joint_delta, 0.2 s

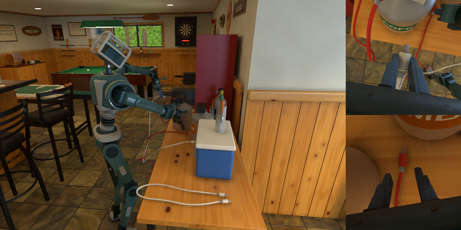R joints 64 13 -86 71 43 -72 89, 572 -47 874, 40 -7 -92, -38 -92 -10, 38. L joints 110 51 -108 112 92 -64 26, 486 174 1101, 29 -21 -93, -56 -83 1, 18. Torso joints 487. Base. Camera -208 -1473 1605, 41 84 -36, 90 -44 -1

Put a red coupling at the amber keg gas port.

R500501500503500498501500 L500499500499502498499483 B500500500
